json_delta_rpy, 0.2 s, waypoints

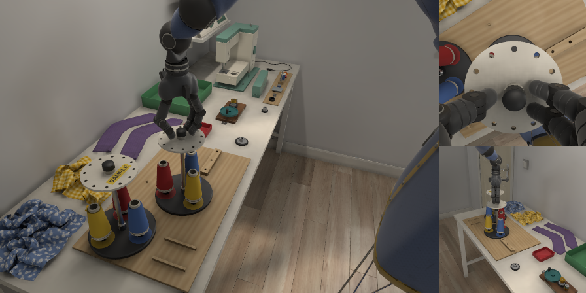R 737 131 1022, 0 -1 -100, -32 -95 1, 37, tips 0 -30 177, 15 29 178, -15 29 178. Base. Camera 223 684 1503, 45 -67 -58, -81 -58 4

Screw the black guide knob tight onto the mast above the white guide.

{"arm": {"position": {"x": -0.5, "y": 0.8, "z": 0.2}, "rotation": {"roll": 0.4, "pitch": 0.1, "yaw": 26.2}, "index": {"index_x": 0.0, "index_y": -0.5, "index_z": -0.1}, "middle": {"middle_x": 0.0, "middle_y": 0.0, "middle_z": -0.1}}, "base": {"forward": 0.0, "left": 0.1, "turn_left": 0.0}}
